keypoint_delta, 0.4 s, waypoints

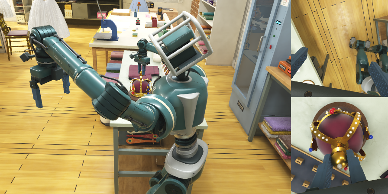R 4 669 1575, 0 100 0, -72 0 69, 26. L -298 413 725, 0 100 0, 48 0 88, 110. Base. Camera 870, 2 48 88, 100 -5 0

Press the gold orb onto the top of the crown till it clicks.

R499510498480500519516499485 B500500500
